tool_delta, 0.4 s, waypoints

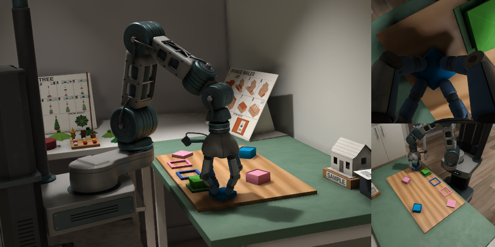R 76 489 1392, 0 100 0, 82 0 58, 37, tips 0 -27 158, 28 0 158, 0 29 158, -28 0 158. Base. Camera 535, -1 21 98, 100 6 0

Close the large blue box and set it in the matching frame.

R534542453500500492485t500503500i495500498m500495498r506500498 B500500500
